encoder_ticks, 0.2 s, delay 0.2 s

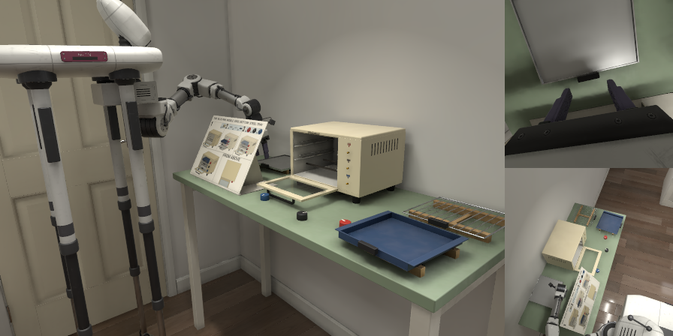R joints -38 115 98 119 -96 -69 99, 682 -151 86, 21 0 -98, 1 -100 0, 66. Torso joints 659. Base. Camera -232 -1424 430, 54 80 -25, 82 -57 -4
1614,3357,3164,3404,951,1263,3179,66,659,0,0,2048

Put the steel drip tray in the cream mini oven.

1630,3254,3204,3391,1063,1246,3156,58,659,0,0,2048
